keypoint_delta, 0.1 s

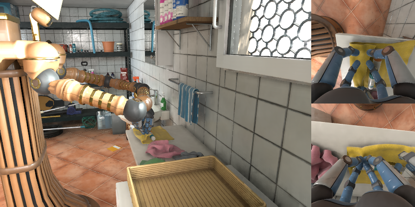R -80 551 1384, 0 100 0, 43 0 90, 2, tips 0 -11 179, 9 0 178, -1 11 178, -13 3 180. L -122 568 1533, -1 100 1, 43 0 90, 35, tips 0 28 178, 28 0 177, 0 -26 177, -27 0 177. Base. Camera 611, 0 25 97, 100 1 0

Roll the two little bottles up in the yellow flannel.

R500503502502500505498500497t500515491i478499486m501479487r524497485 L499508499498500497502500505t500498500i497500499m500503499r503500499
